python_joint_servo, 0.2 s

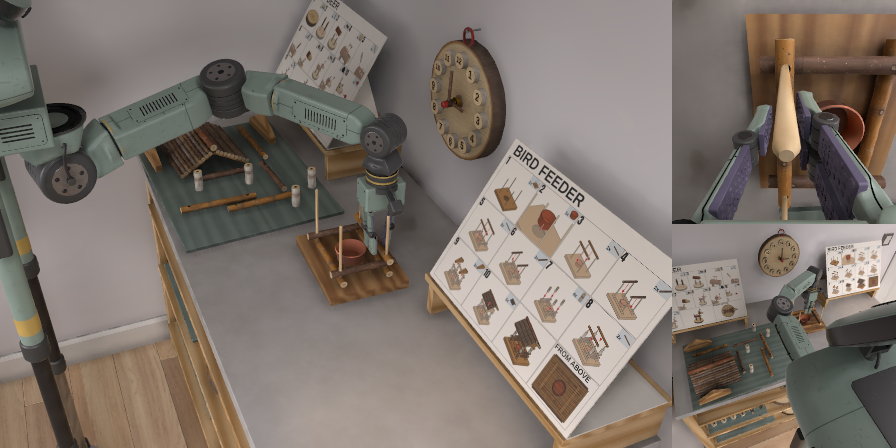R joints -13 105 99 71 73 87 36, 800 -239 71, 0 1 -100, -100 4 0, 21. Torso joints 603. Base. Camera 233 -1357 982, 32 76 -57, 92 -38 1
arm.servo_j([-0.220, 1.834, 1.735, 1.240, 1.272, 1.510, 0.621])
arm.gripper.move(0.021)
torso.move(0.603)
base.move(0.000, 0.000, 0.000)

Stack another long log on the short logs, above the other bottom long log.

arm.servo_j([-0.218, 1.858, 1.719, 1.227, 1.255, 1.537, 0.628])
